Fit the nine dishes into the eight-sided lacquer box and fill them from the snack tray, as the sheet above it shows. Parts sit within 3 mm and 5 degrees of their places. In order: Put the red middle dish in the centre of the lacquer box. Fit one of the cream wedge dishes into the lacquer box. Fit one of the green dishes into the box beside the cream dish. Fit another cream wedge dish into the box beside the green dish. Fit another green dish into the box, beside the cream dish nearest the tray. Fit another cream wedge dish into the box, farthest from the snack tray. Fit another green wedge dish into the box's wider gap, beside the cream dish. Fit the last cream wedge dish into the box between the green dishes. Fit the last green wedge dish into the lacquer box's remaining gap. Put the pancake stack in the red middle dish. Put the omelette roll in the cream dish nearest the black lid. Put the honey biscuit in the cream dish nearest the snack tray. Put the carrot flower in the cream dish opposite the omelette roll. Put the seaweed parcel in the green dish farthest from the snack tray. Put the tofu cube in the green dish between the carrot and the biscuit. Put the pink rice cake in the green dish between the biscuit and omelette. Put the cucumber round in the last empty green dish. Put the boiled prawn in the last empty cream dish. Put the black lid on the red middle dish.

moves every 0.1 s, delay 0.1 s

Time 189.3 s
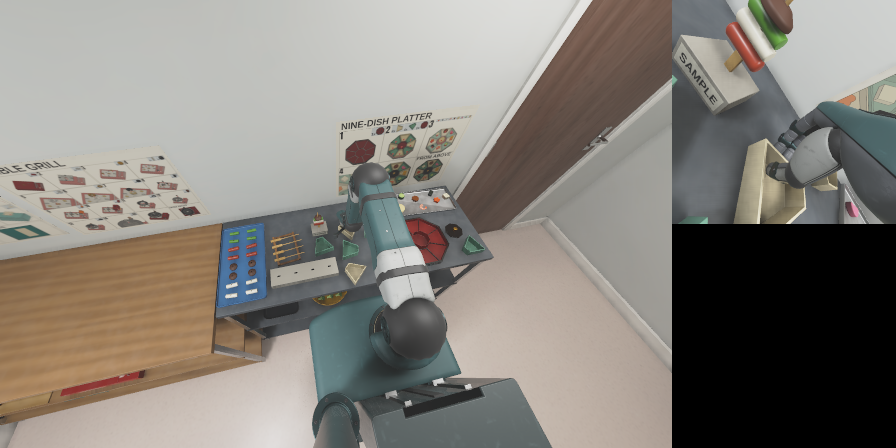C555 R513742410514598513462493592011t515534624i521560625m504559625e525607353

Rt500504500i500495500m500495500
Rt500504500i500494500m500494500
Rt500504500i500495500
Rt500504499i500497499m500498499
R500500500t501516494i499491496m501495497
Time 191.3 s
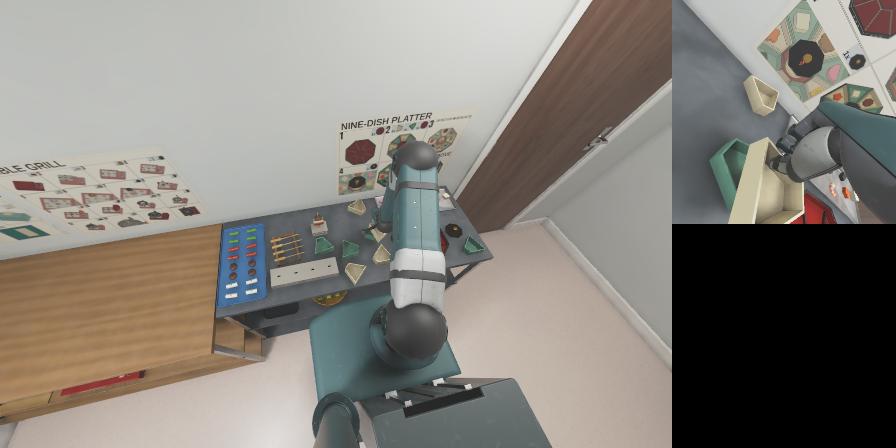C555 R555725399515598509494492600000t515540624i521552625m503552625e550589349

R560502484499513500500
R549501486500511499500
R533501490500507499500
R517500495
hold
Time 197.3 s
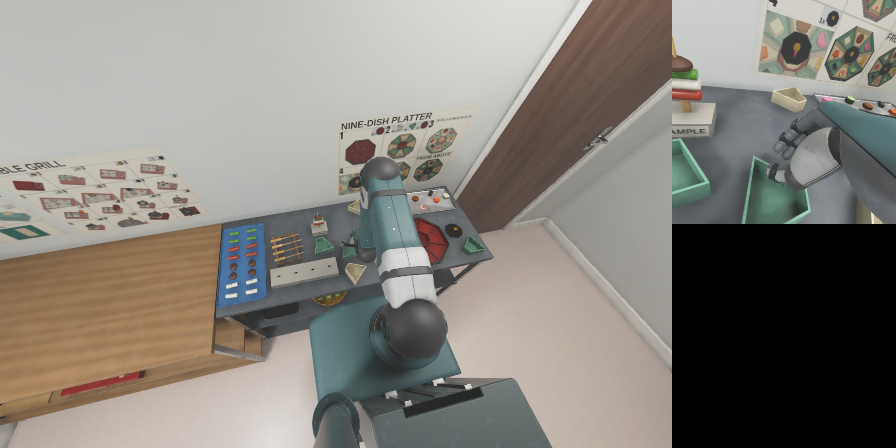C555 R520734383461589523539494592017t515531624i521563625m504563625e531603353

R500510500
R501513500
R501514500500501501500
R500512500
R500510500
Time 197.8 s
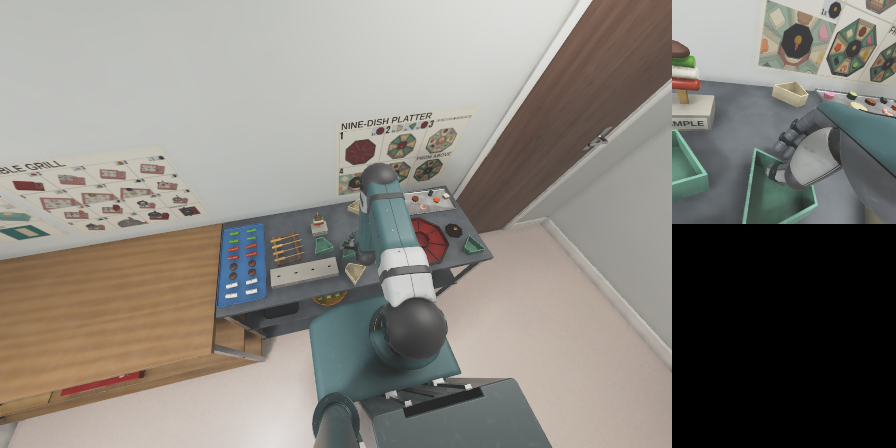C555 R520740383461589523540493592017t515531624i521563625m504563625e531608353

hold
hold
hold
Rt500504500i500495500m500495500
hold
Ri500495500m500495500
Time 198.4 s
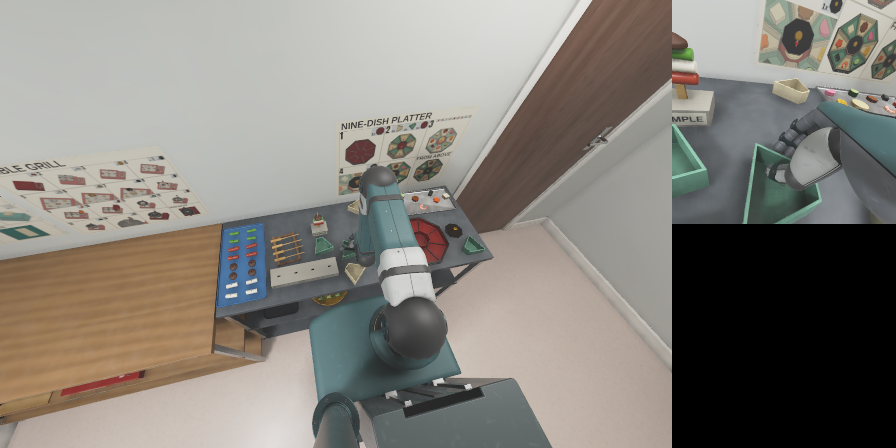C555 R520742383461589524540493592013t515533624i521561626m504561625e531611354

Rt500503500i500495500m500495500
Rt500503500i500495500m500495500
Rt500503500i500494500m500495500
Rt500504501i500495500m500495500
Rt499504500
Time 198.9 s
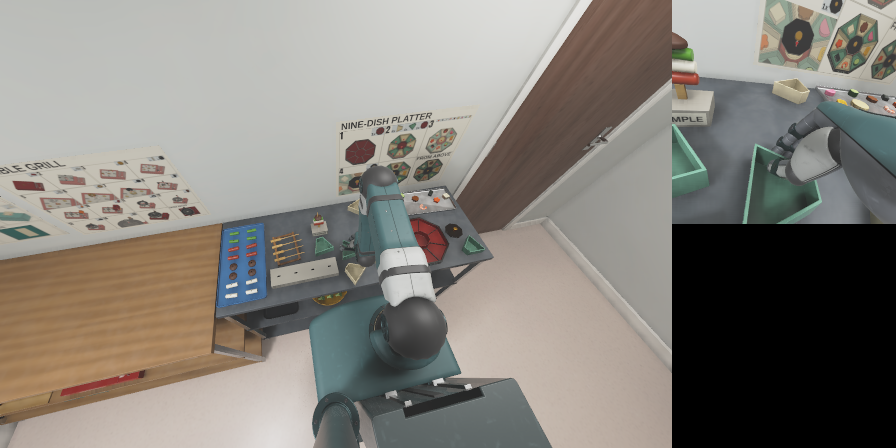C555 R520742383461589524540493592001t516537624i521554626m504553626e531611354

Rt500505498i499495498m500498499
R500501500t501516493i499488494m500495496
Rt503526488i498482491m500492495
Rt503528487i498482491m501491495
R500498500t503528487i497481491
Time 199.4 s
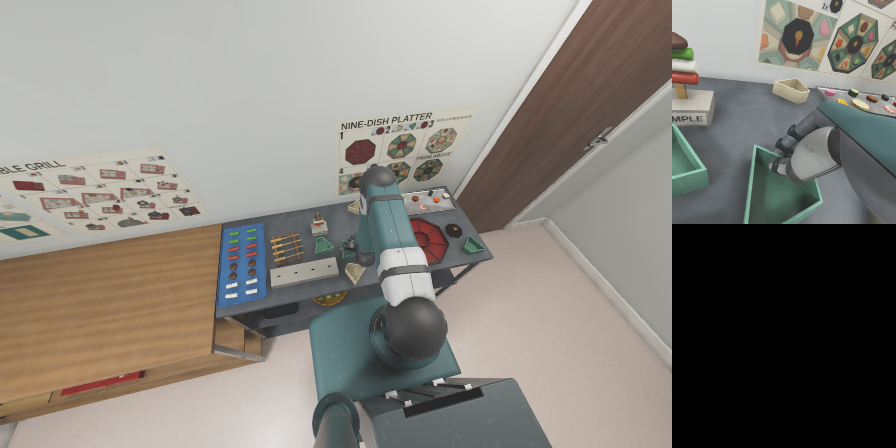C555 R520742383461589524540493592000t515539624i522551625m504552625e531611354

R500495500m501490495
R500493500500499499500
R501492500i497482491
R501494500
hold
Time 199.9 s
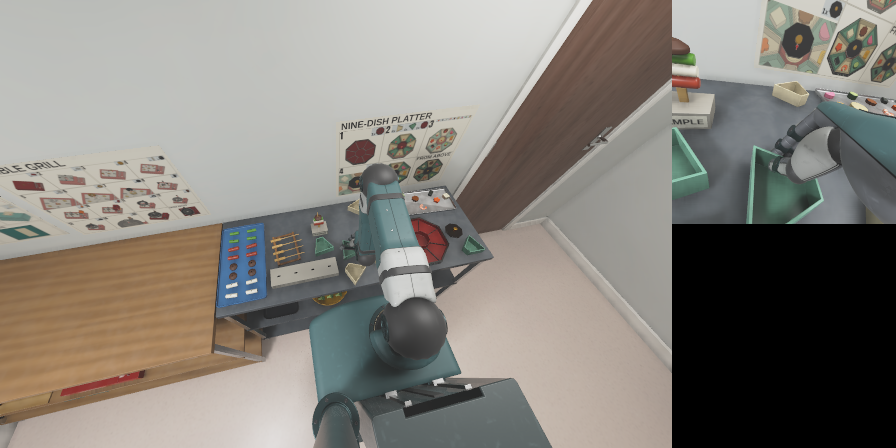C555 R520739383461589523539493592000t515539624i522550625m505552625e531608354

hold
hold
R500492500
R500483500
R501474500
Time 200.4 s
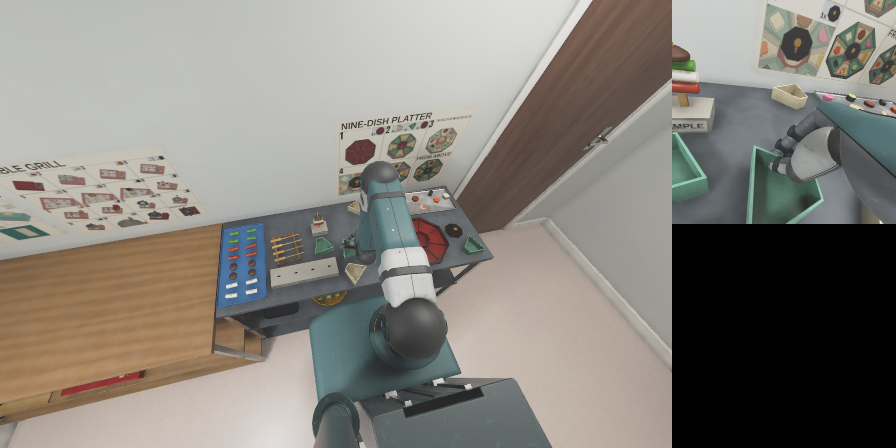C555 R520736383462589523539493592000t515539624i522550625m505552625e531604353

R506470502500502500500
R526475509500507500500t505528487
R546485516500512501500
R559494520499515501500
R564498521499516501500
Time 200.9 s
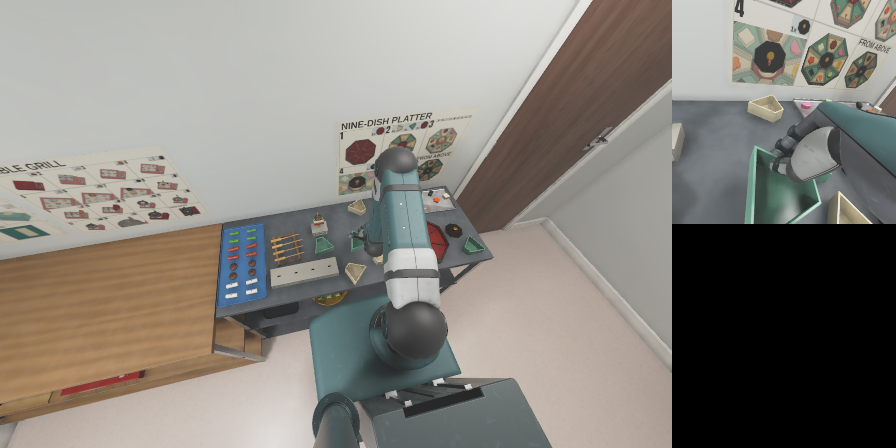C555 R533725388464589528550493586000t515539624i522550625m505552625e538594351

R566501521499516501500
R567502520499516502500
R567502519500516502500
R567501519500516503500
R567501519500515503500
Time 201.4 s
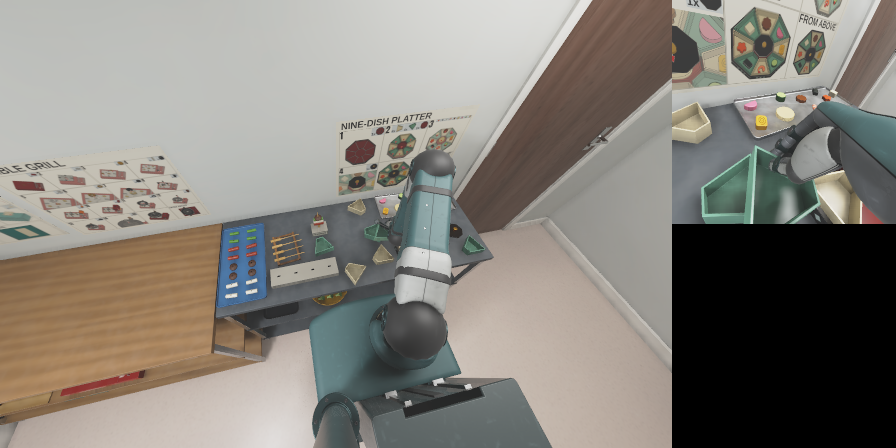C555 R569726400470588537574497567000t515539624i522550625m505552625e563595348

R564501517501514503500
R554501513501512503500
R541501509501509502500
R524500505500505501500
hold
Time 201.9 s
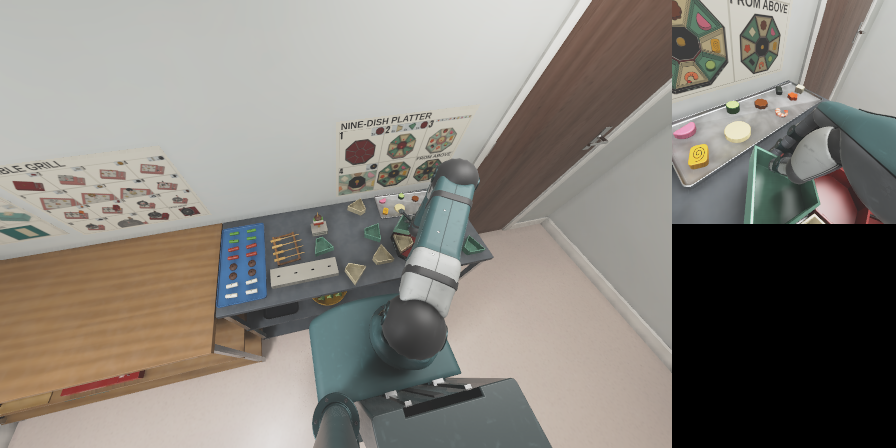C555 R593727407473586543585501552000t515539624i522550625m505552625e574598345

hold
hold
R497491499t506528486
R490483497500498499500
R471483491500494499500
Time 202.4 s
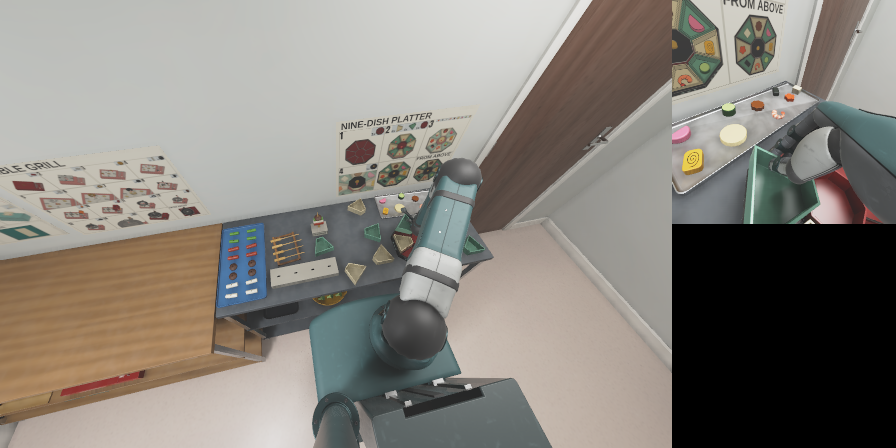C555 R592723407473586543585500553000t516539624i522550625m505552625e573595344

R452491485499491499500
R440497482499489499500
R436499481500487499500
R434500480500486499500
R432500480500486500500
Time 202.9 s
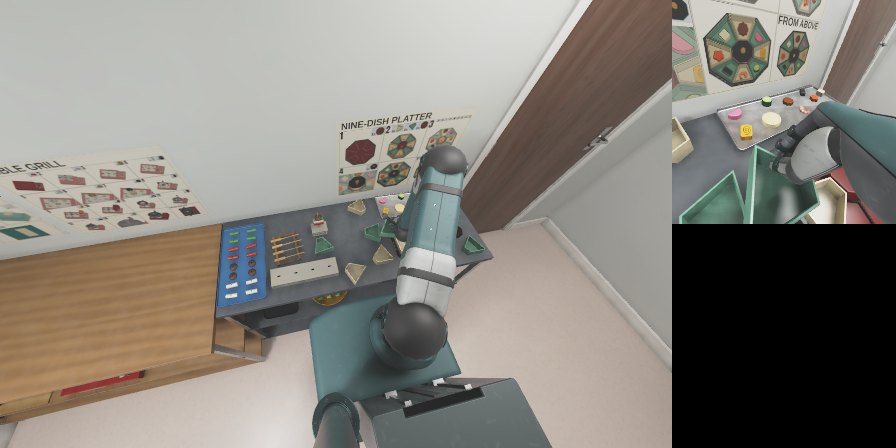C555 R563721397468587536573499569000t516539624i522550625m505552625e559589347

R432500481500486501500
R432501481500486501500
R432501481500486501500
R435504481500486502500
R449518485499489502500
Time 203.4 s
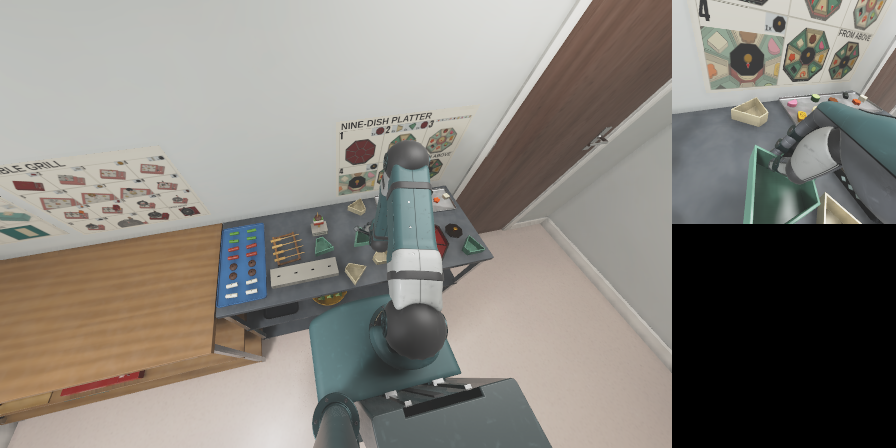C555 R530721387459587527553499584000t516539624i522550625m505552625e538589350

R465533490499493502500
R481539496500496501500
R493536499
R498524499
R500512499
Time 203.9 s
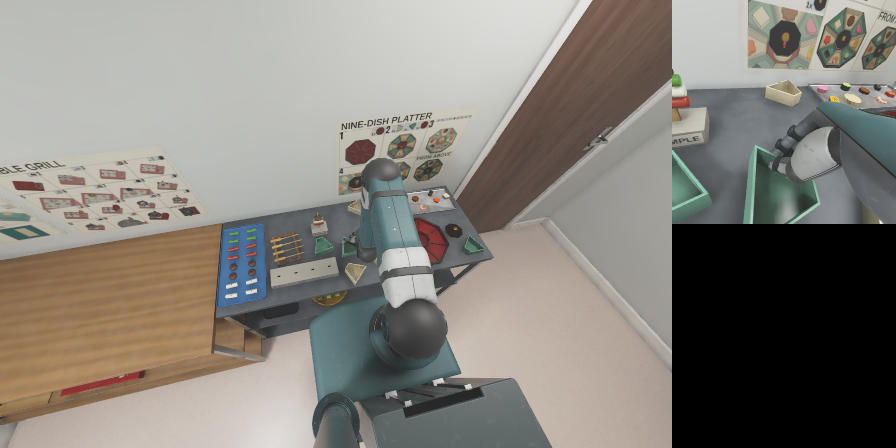C555 R520738384456587524547500588000t516539624i522550625m505552625e531606353

R500504500
hold
hold
hold
Rt503515494i498491496m500495497
Rt500499500i500499500m500499500
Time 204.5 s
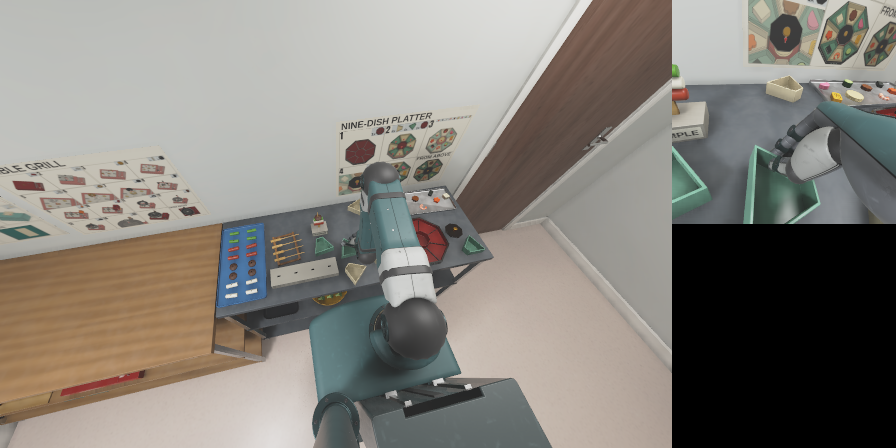C555 R520739384456587524547500588000t516539624i522551625m505552625e531607353

Rt500498500i500502500m500502500
Rt500497500i501505500m500504500
Rt500491500i501513500m500508499
Rt500487500i500517500m500513500
Rt500493500i499511500
